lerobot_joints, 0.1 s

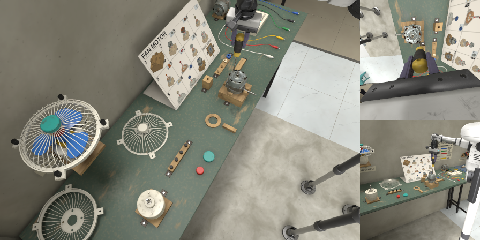R joints 55 111 -85 85 -70 96 -67, 780 -91 271, 0 0 -100, 99 16 0, 31. Torso joints 632. Base. Camera 563 596 913, 31 -39 -87, -84 -53 -6
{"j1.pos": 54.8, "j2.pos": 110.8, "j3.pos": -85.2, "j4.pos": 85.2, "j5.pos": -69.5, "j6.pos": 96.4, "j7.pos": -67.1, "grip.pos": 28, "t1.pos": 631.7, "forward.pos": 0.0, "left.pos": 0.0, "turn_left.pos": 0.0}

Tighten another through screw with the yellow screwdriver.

{"j1.pos": 55.0, "j2.pos": 112.4, "j3.pos": -87.1, "j4.pos": 85.7, "j5.pos": -68.2, "j6.pos": 94.4, "j7.pos": -34.9, "grip.pos": 19, "t1.pos": 631.5, "forward.pos": 0.0, "left.pos": 0.2, "turn_left.pos": 0.0}
